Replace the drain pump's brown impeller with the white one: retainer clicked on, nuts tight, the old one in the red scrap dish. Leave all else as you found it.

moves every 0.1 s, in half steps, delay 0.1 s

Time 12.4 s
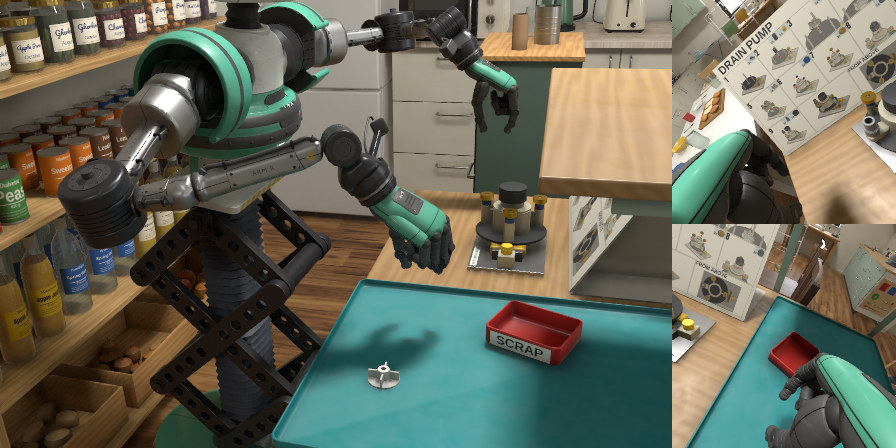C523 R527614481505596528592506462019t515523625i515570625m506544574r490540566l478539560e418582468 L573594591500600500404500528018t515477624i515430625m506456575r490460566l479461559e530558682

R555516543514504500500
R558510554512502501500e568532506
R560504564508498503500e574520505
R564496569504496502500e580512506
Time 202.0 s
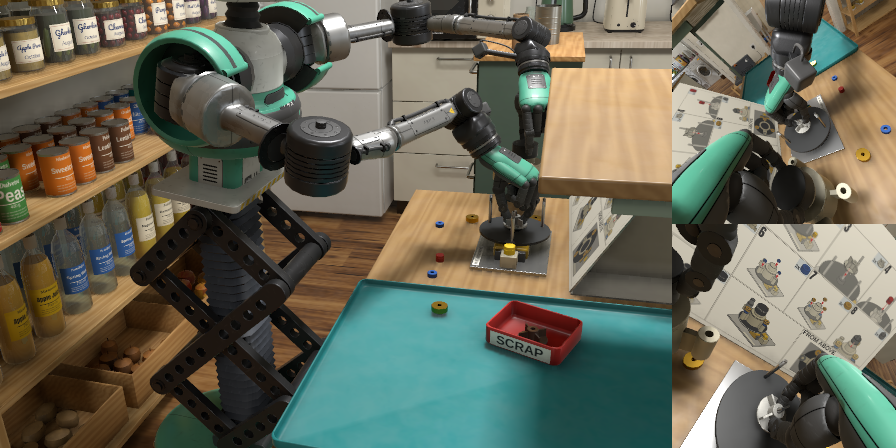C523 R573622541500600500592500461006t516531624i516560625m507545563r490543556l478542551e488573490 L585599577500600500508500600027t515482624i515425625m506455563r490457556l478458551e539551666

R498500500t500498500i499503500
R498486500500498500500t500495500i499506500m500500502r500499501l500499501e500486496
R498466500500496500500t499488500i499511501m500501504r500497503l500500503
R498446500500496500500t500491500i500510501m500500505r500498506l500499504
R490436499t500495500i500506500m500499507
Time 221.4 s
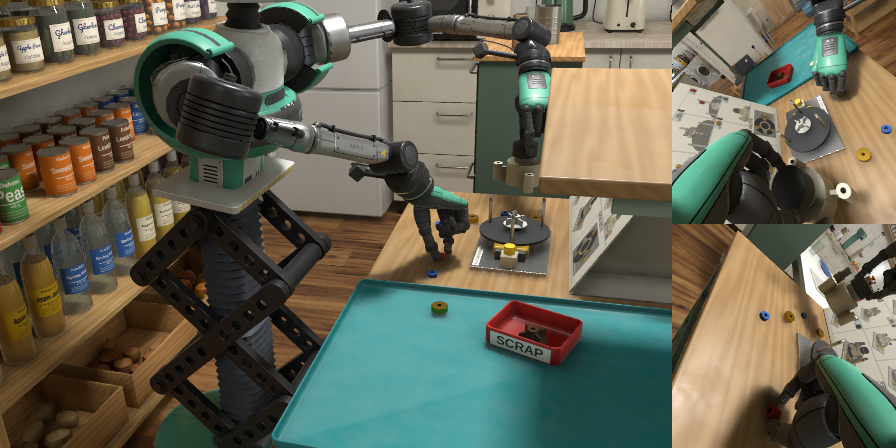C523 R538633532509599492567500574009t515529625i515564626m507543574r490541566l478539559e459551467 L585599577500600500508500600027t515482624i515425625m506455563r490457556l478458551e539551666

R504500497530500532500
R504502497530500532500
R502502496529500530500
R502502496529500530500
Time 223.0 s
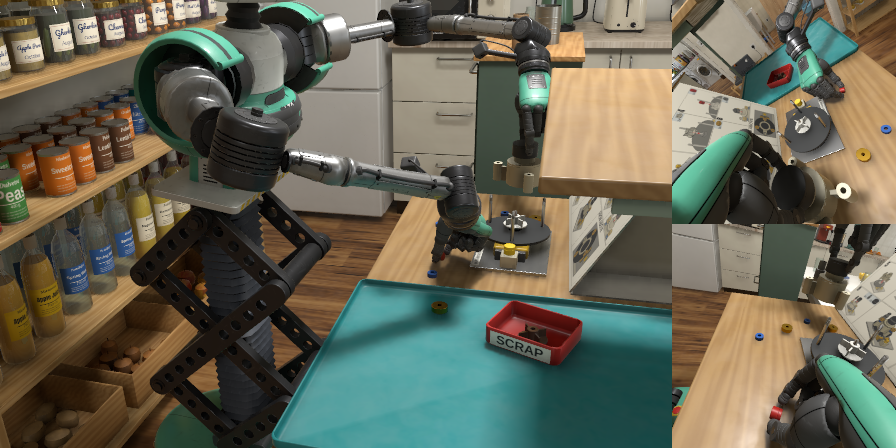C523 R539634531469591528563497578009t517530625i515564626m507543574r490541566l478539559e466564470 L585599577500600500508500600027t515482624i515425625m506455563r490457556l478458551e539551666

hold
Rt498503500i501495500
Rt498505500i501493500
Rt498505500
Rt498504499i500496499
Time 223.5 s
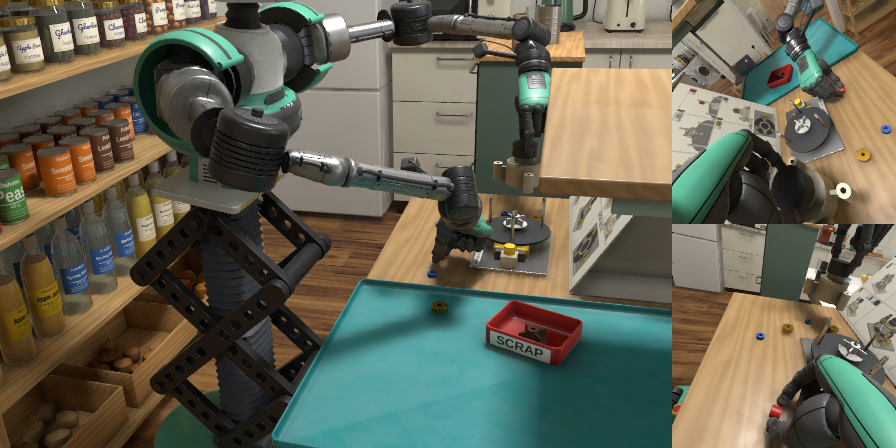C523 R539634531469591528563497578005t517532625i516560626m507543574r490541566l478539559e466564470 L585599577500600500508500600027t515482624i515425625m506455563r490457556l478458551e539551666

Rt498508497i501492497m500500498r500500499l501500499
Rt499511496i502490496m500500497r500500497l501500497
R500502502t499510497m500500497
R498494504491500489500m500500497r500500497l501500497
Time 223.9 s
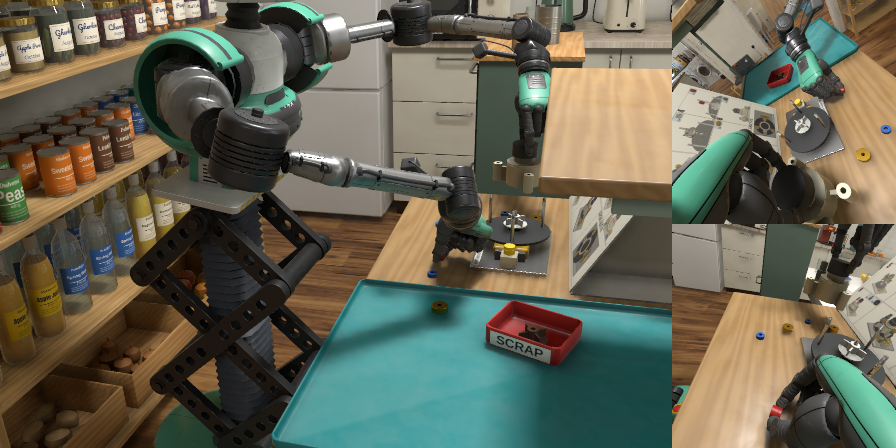C523 R539634531469591528563497578003t517533624i516557625m507543572r490540564l479539557e466564470 L585599577500600500508500600027t515482624i515425625m506455563r490457556l478458551e539551666

R495488505481500477500i501492498m500500497r500500497e481468490
R493486505475500471500t499508498i500494498m500500497l501501498
R493490505476500469500t500506499i500496499m500500497r500500497l500501498
R494496503476500469500t501505499r500501498
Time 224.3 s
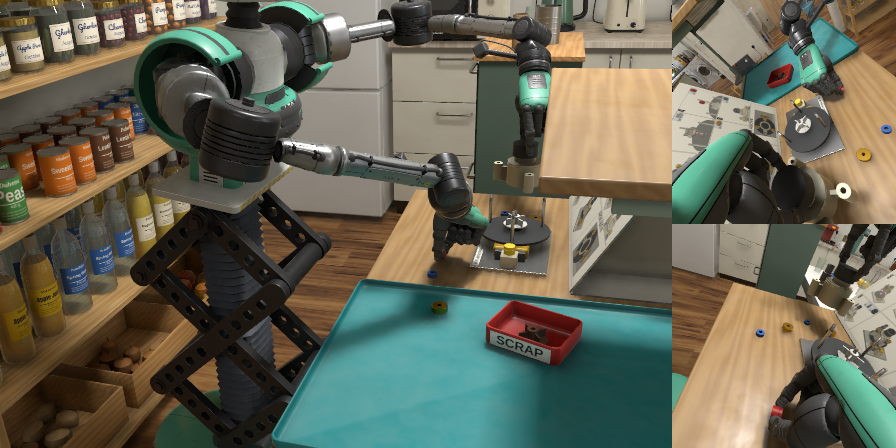C523 R538632531484597516562498578003t515533624i516558625m507544568r490540561l479540555e461558468 L585599577500600500508500600027t515482624i515425625m506455563r490457556l478458551e538551666

R496496503475500471500r500501499
R496498503475500471500r500501501l500500501
R495498505475500471500e492468499
R493500505475500471500
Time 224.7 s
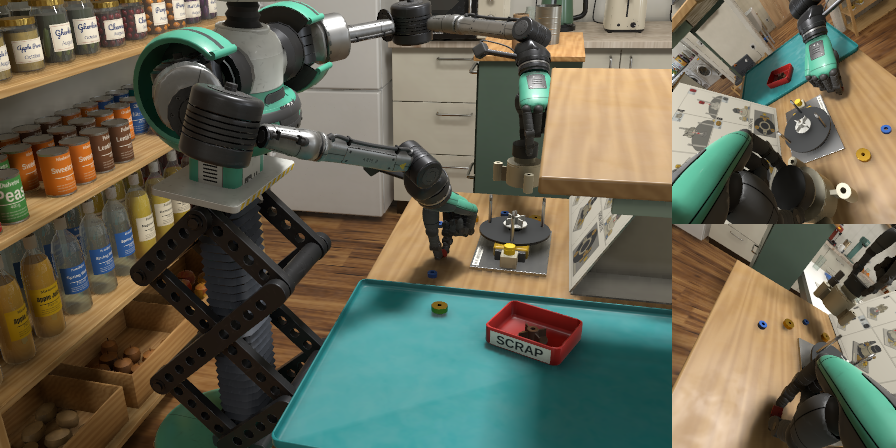C523 R538632531505600499562497579003t516533625i516558626m507544567r490541560l479540554e458552466 L585599577500600500508500600027t515482624i515425625m506455563r490457556l478458551e539551666

R494500503475500471500m500500501
R494502503475500471500
R496502503476500469500
R496504503476500469500
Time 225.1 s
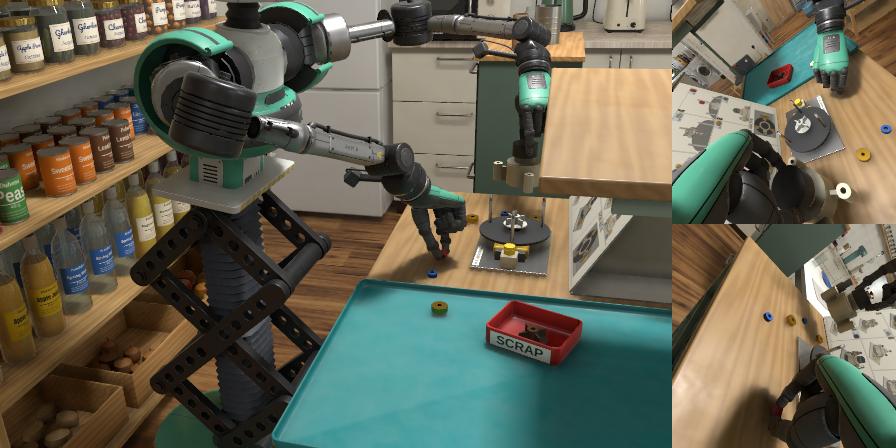C523 R537632532526595483561498579003t516533625i516558626m507544568r490542560l479540555e456553465 L585599577500600500508500600027t515482624i515425625m506455563r490457556l478458551e539551666

R496504501476500469500
R496502501474500468500
R496502501474500468500
R496504503476500469500t502506498
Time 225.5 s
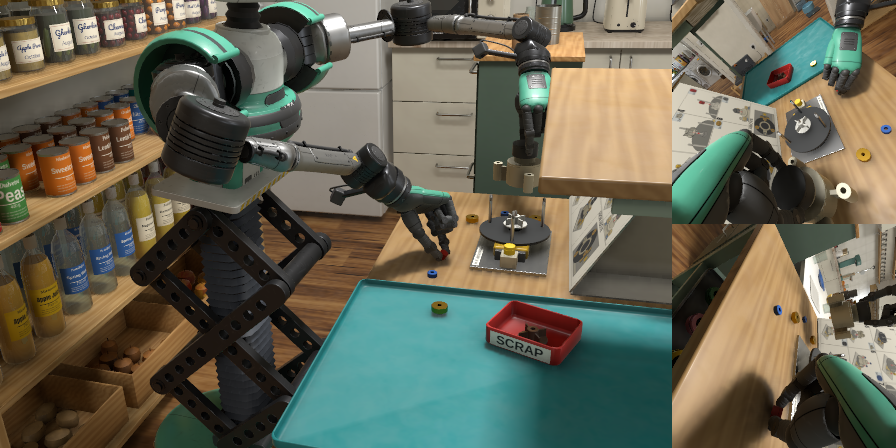C523 R537633532546583467560498580003t516533625i516558626m507544568r490542560l479540555e453561465 L585599577500600500508500600027t515482624i515425625m506455563r490457556l478458551e539551666

R496506503475500471500t502507498i501494498m500500499r500500499
R496506503475500471500t502508498i501493498l500501499
R496506503475500471500t501506498m500501498r500501498e511530507
R496512503477500471500t500505499i500494499r500500499
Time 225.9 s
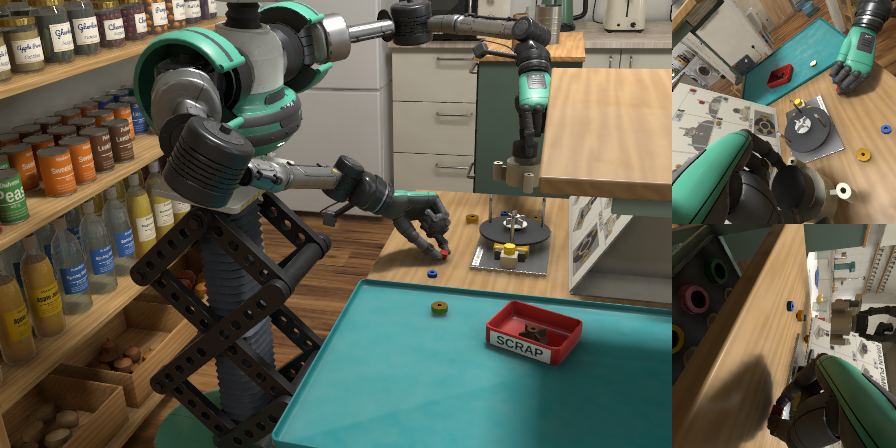C523 R537633532561565455560498580002t517534624i516558626m507544567r490542559l478541554e454569466 L585599577500600500508500600027t515482624i515425625m506455563r490457556l478458551e539551666

R498516504479498475500t500504499i501495499m499500500
R498514502488500484500m500499501r500500501l501499501
R500504500495500493500
Rt502506499m500500501r500500501
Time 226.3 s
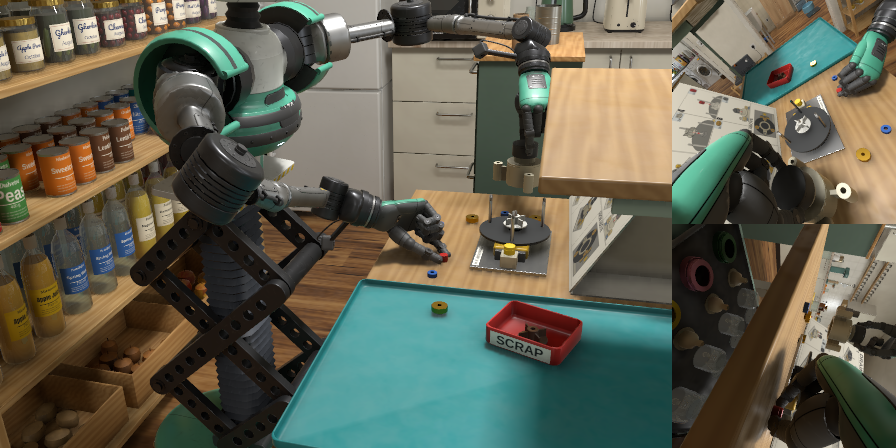C523 R537635532570550449560498580003t516533624i516558626m506544567r490542559l479540554e456573467 L585599577500600500508500600027t515482624i515425625m506455563r490457556l478458551e538551666

Ri501494498
Rt501504499i500497499
R500502500t500501500i500499500
Rt500499500i500501500
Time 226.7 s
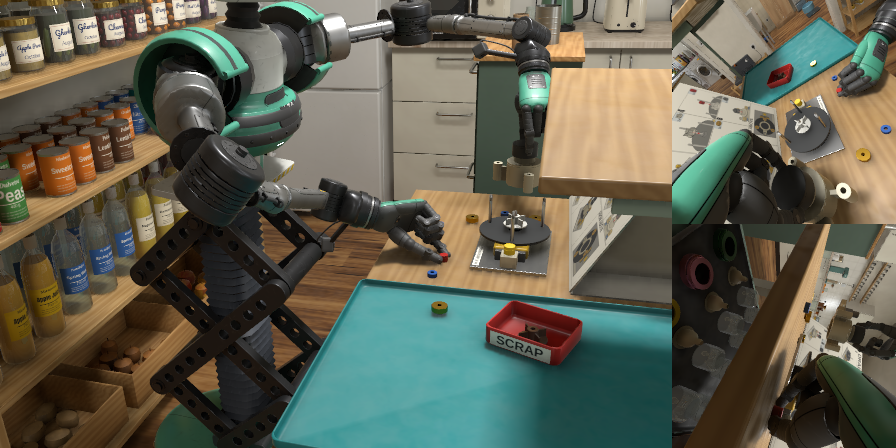C523 R537635532570550449560498580003t516533625i516559626m506544567r490542560l479540555e456573467 L585599577500600500508500600027t515482624i515425625m506455563r490457556l478458551e538551666

Rt500498500i500501500
Rt501498500i500502500
Rt501497500i500502500m500500499
Rt501494500i499507500m500499501r500500501l500500501
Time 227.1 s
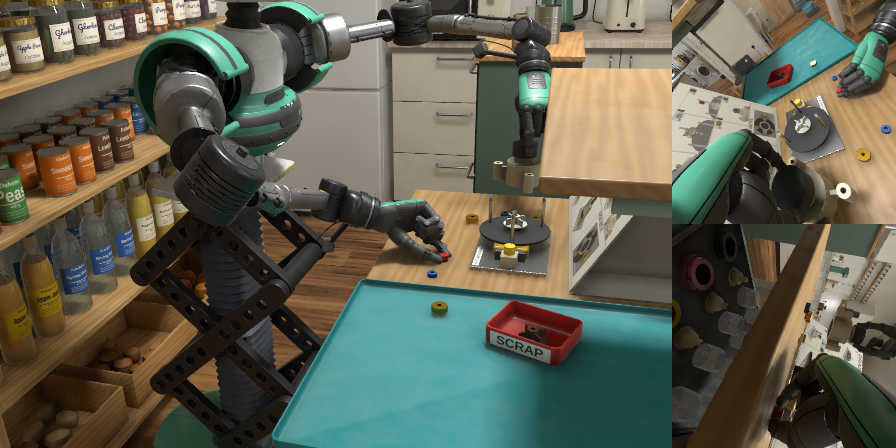C523 R537635532570550449560499580006t515532625i516560626m506544567r490542560l479540555e456573467 L585599577500600500508500600027t515482624i515425625m506455563r490457556l478458551e539551666

Rt500487500i499514499m500500502r500500502l500500502
Rt500484499i499516498l500499504
Rt501486499i500508499m500500502r500500502l500499503
Ri500501500m500500505r500500502l500500502
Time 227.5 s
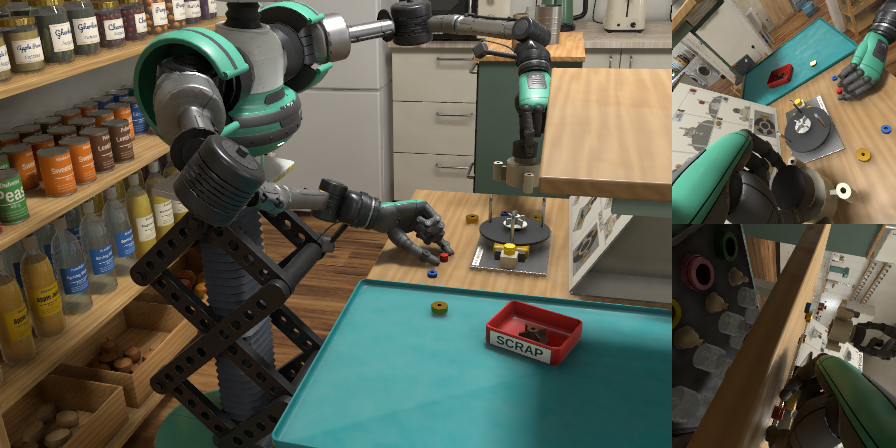C523 R537635532570550449560499580027t515518624i515575625m506544569r490542562l479539558e456573467 L585599577500600500508500600027t515482624i515425625m506455563r490457556l478458551e539551666

Ri500497501l500500501
Rt501499500r500500502
Rt501501500
Rt501502501r500499501
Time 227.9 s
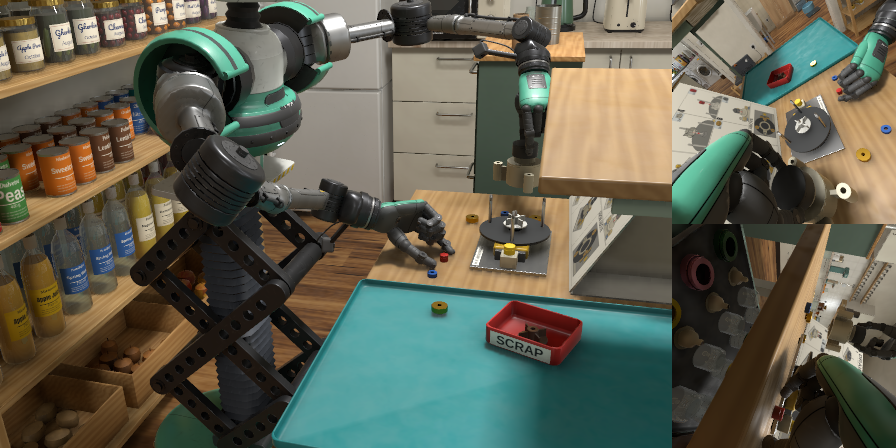C523 R537635532570550449560499580030t515513624i515573626m506544574r490541565l478539559e456573467 L585599577500600500508500600027t515482624i515425625m506455563r490457556l478458551e538551666

Rt501503501r500499501
Rt501504501
Rt501505500
hold
Rt501504500
hold
Rt501503500
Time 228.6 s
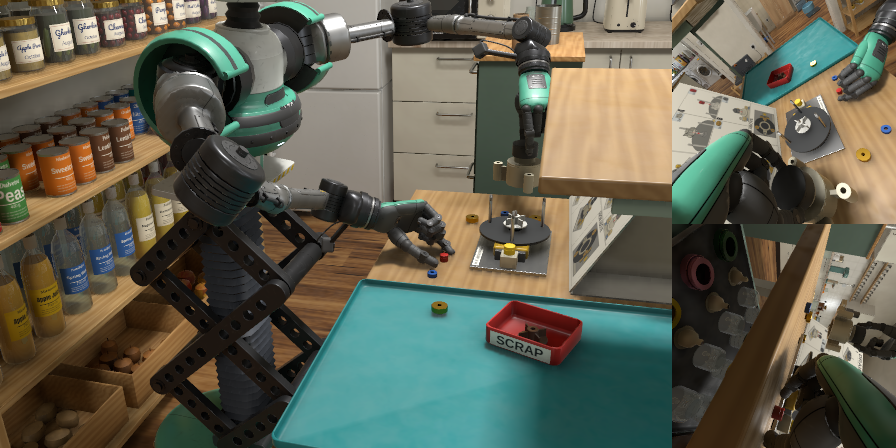C523 R537635532570550449560499580024t515519624i515573626m506544574r490540566l478539559e456573467 L585599577500600500508500600027t515482624i515425625m506455563r490457556l478458551e538551666

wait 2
R500498500502500502500
R500488500505506509500
R502478500512512516500
R504476502518516516500
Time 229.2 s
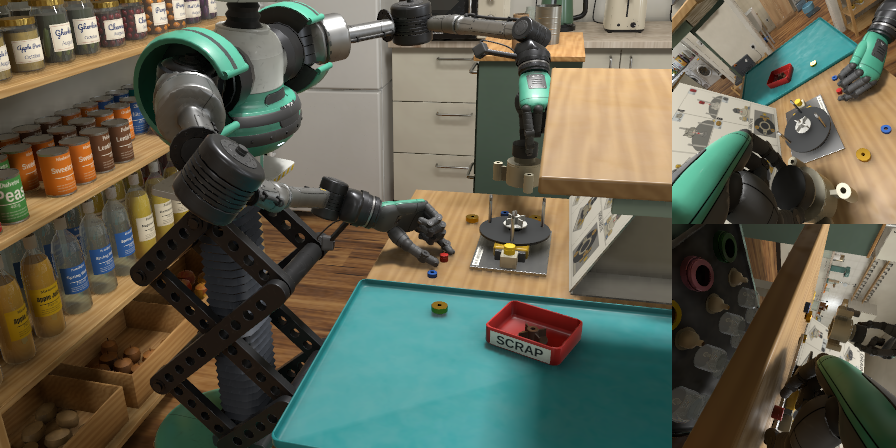C523 R537634532566554448562499578023t516520624i515573626m506544574r490540566l478539559e457572467 L585599577500600500508500600027t515482624i515425625m506455563r490457556l478458551e538551666

R504482500522518515500t499501500
R502488498526520515500t499500500
R502492498528522516500
R502492498527524513500e508490501
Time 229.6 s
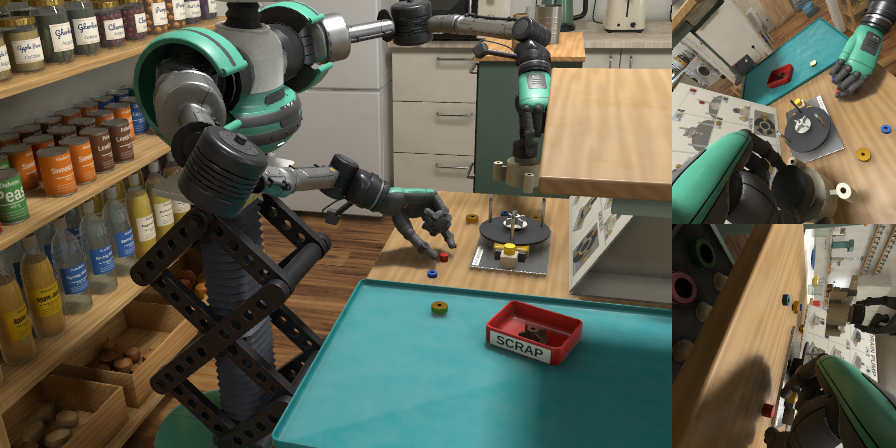C523 R537631532552569450572495569023t515521624i515573626m506544574r490540566l478539559e457570467 L585599577500600500508500600027t515482624i515425625m506455563r490457556l478458551e539551666

R504492499527524511500e508490501
R504490499527522513500
R504492499529522514500
R504492497527522513500
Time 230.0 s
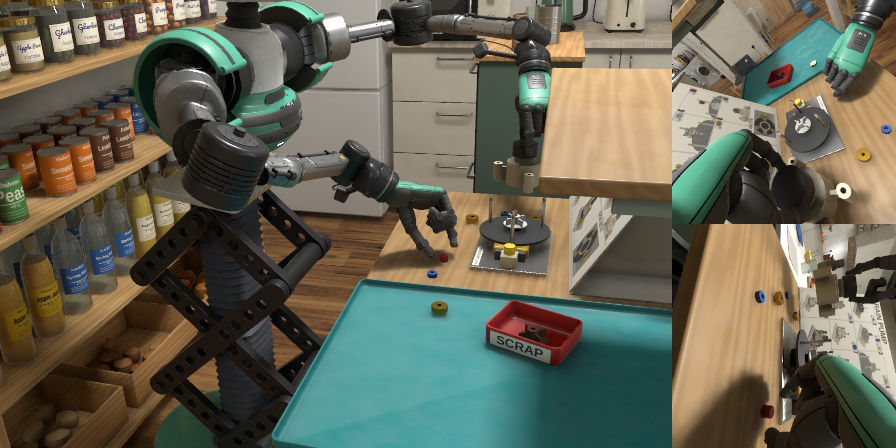C523 R537630532537583458583491555023t515521624i515573626m506544574r490540566l478539559e458568467 L585599577500600500508500600027t515482624i515425625m506455563r490457556l478458551e538551666

R502494496527522513500
R502492496527522513500
R502492496529524514500
R502492496529524514500
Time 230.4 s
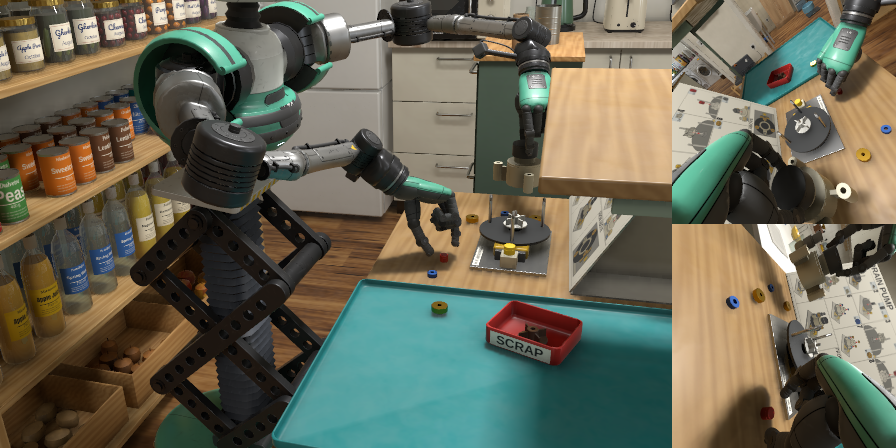C523 R538629532522593470592491539023t515521624i515573626m506544574r490540566l478539559e458567467 L585599577500600500508500600027t515482624i515425625m506455563r490457556l478458551e538551666

R502494496527522511500
R504494497527522511500
R502494496527522513500
R502494496527522513500
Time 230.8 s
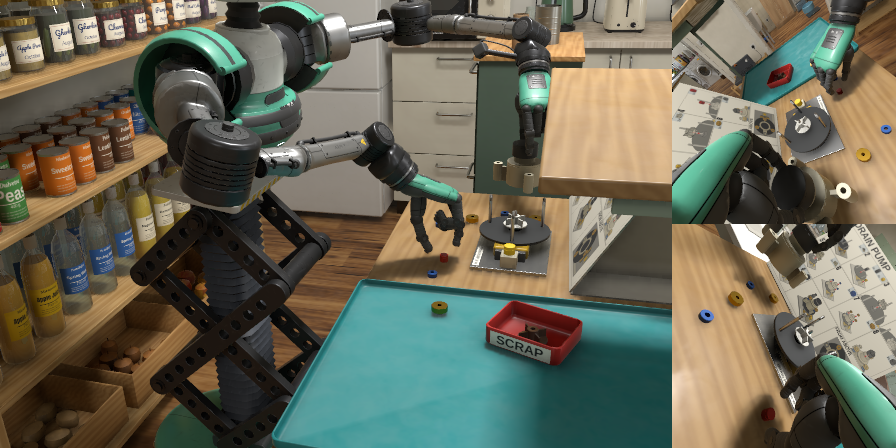C523 R538628532509599486598494521023t515521624i515573626m506544574r490540566l478539559e457567466 L585599577500600500508500600027t515482624i515425625m506455563r490457556l478458551e538551666

R502496496525522513500
R500498498517514508500
hold
hold
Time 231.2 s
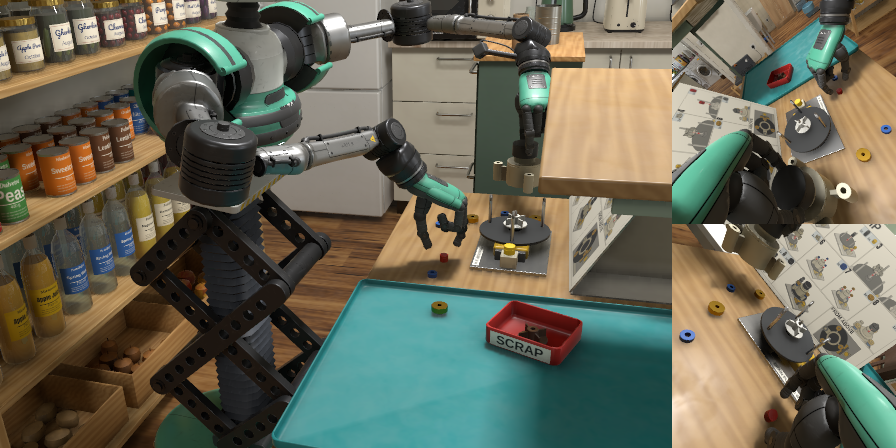C523 R538628531500600500600500509023t515521624i515573626m506544574r490540566l478539559e456567466 L585599577500600500508500600027t515482624i515425625m506455563r490457556l478458551e538551666

hold
R504520497t500505500i500494500e504500500
R507536493t500511500i500488500
R507532495t500512500i501487500
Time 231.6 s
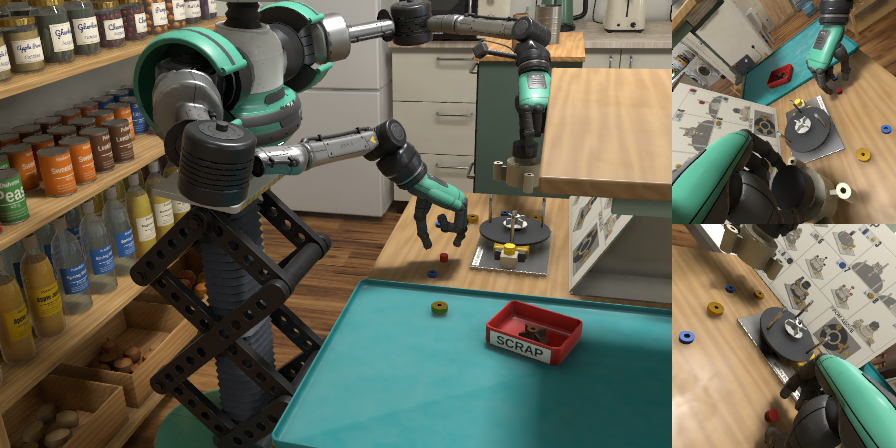C523 R538630531500600500600500509018t515523624i515570626m506544574r490540566l478539559e457567466 L585599577500600500508500600027t515482624i515425625m506455563r490457556l478458551e539551666

R502516498t500511500i500493500
Rt500503500i501494500
Ri500497499
Rt500503498i501492497m500500499r500500499
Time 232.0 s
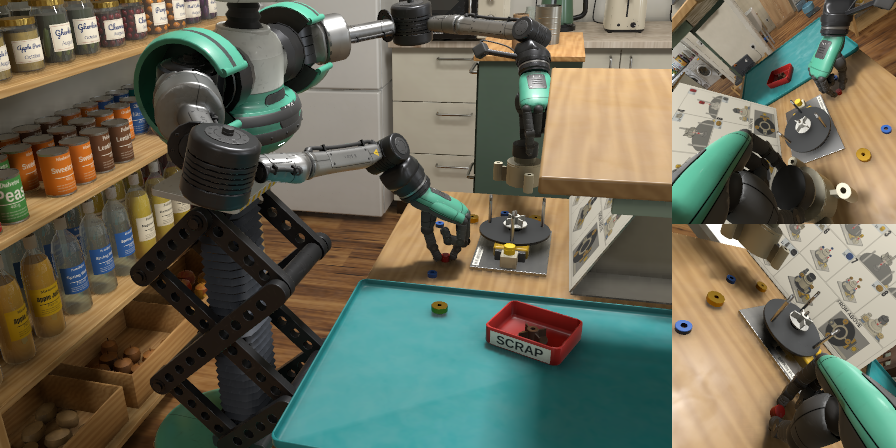C523 R539634531500600500600500509004t515533625i516560626m506544574r490540566l478539559e457568467 L585599577500600500508500600027t515482624i515425625m506455563r490457556l478458551e539551666

Rt501509497i501490496m500500497r500500497l501500497
Rt501511497
Ri501492498m500500497r500500497
Rm500500497r500500497l501501498
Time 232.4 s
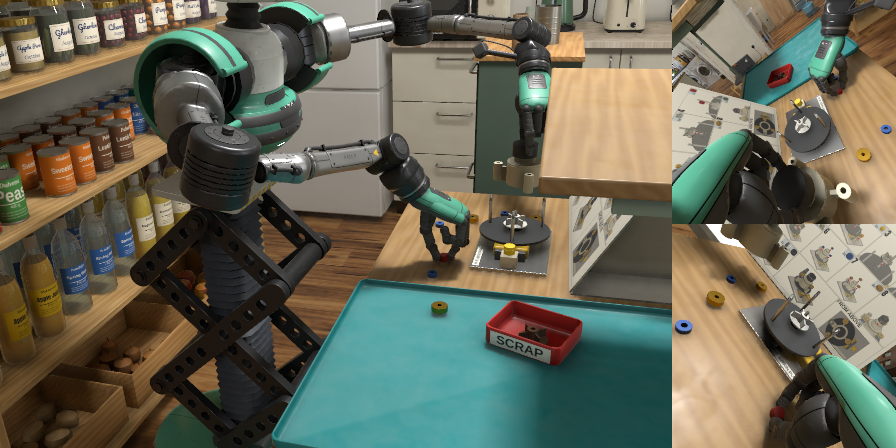C523 R539634531500600500600500509003t515533624i516558625m506544571r491540563l479539556e457568467 L585599577500600500508500600027t515482624i515425625m506455563r490457556l478458551e539551666

R500496500m500500497l501501498
R500476500500504500500t501509497m500500497r499500497l500500498
R504450502500508500500m500500497l500500498
R521426509500516500500m500500497r500501497l500500498
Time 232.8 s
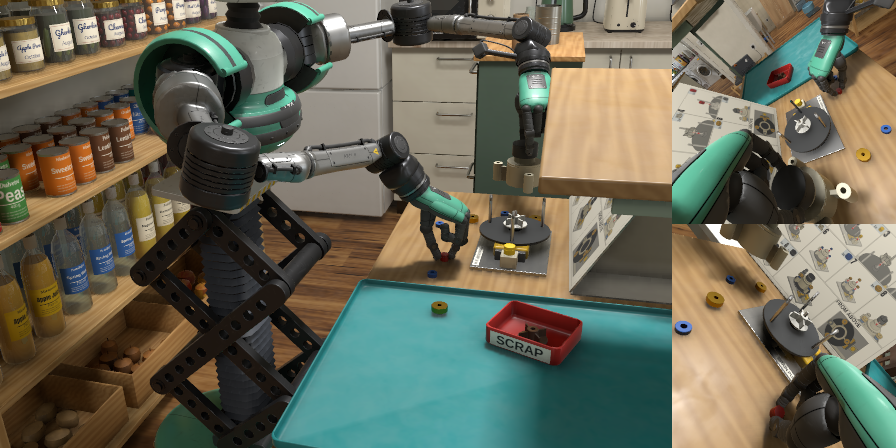C523 R539631531500600500600500507003t515533624i516558626m507544567r490540559l479540554e457567466 L585599577500600500508500600027t515482624i515425625m506455563r490457556l478458551e539551666

R540414515500522500500
R560410522500528500500m500500497r500501498l500501498e569466527
R571418525500530500500
R587442529500530500500
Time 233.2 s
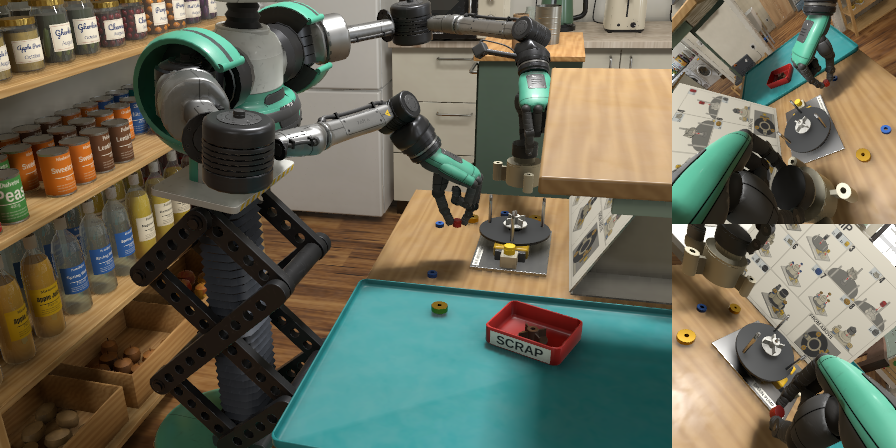C523 R549614534500600500600500490003t515534624i516558626m507544564r490541557l479541552e470561472 L585599577500600500508500600027t515482624i515425625m506455563r490457556l478458551e538551666

R597468532500528500500i502490497m500501499r499502499l500501500
R599492533500528500500
R587508529500526500500e574498570
R554530517500520498500
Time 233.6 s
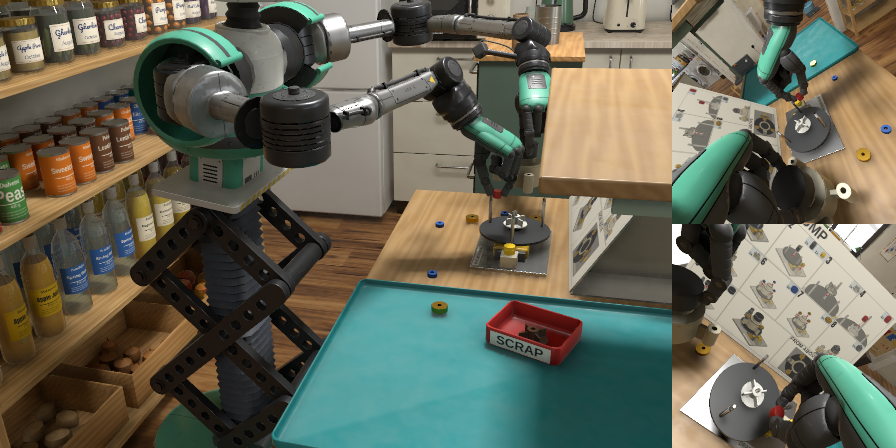C523 R568608540499600500595501470003t515533624i516558626m507545563r490543556l478542551e487560486 L585599577500600500508500600027t515482624i515425625m506455563r490457556l478458551e539551666

R522542505498510498500
R500534498498504498500
Li503524494
R498502500
